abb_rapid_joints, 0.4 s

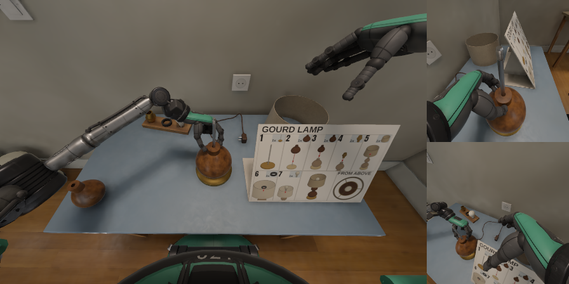R joints 88 92 -58 121 117 -62 32, 422 -241 414, -11 57 -82, 99 17 -1, 96, tips 15 -12 123, 21 106 124, 4 106 125, -13 107 122, -28 104 102. L joints 56 38 -56 99 93 -67 -6, 433 6 168, -43 -25 -87, -50 87 0, 43, tips 16 -18 125, 23 -77 126, 6 -76 125, -10 -43 56, -22 -42 51. Torso joints 242. Base. Head 0 45. Camera 135 0 567, 61 0 -79, 0 -100 0
T_ROB_R: MoveAbsJ [87.9,92.2,-58.2,120.9,116.5,-62.2,32.2], vmax, fine, tool0;
T_ROB_R: g_MoveTo 96.0;
T_ROB_R: Set_thumb [15.0,-12.1,123.1];
T_ROB_R: Set_index [21.1,105.7,124.2];
T_ROB_R: Set_middle [4.0,106.3,125.3];
T_ROB_R: Set_ring [-12.5,106.7,121.6];
T_ROB_R: Set_little [-28.1,104.4,102.2];
T_ROB_L: MoveAbsJ [56.0,37.7,-56.1,98.7,93.3,-66.9,-5.7], vmax, fine, tool0;
T_ROB_L: g_MoveTo 43.3;
T_ROB_L: Set_thumb [16.1,-18.2,124.6];
T_ROB_L: Set_index [23.5,-77.1,125.9];
T_ROB_L: Set_middle [5.7,-75.9,125.4];
T_ROB_L: Set_ring [-10.1,-42.7,55.7];
T_ROB_L: Set_little [-21.9,-41.7,50.9];
Set_torso [242.5];
Set_base [0.0,0.0,0.0];
Set_head [0.1,45.0];

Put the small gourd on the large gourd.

T_ROB_R: MoveAbsJ [88.0,92.2,-58.1,121.0,116.5,-62.2,32.3], vmax, fine, tool0;
T_ROB_R: Set_thumb [14.9,-12.0,123.1];
T_ROB_L: MoveAbsJ [58.4,39.5,-52.9,93.6,97.1,-71.4,-10.6], vmax, fine, tool0;
T_ROB_L: g_MoveTo 65.1;
T_ROB_L: Set_thumb [15.0,-6.4,124.6];
T_ROB_L: Set_index [23.7,-86.8,125.6];
T_ROB_L: Set_middle [5.8,-86.3,125.5];
T_ROB_L: Set_ring [-10.0,-40.5,62.5];
T_ROB_L: Set_little [-21.5,-39.7,56.9];
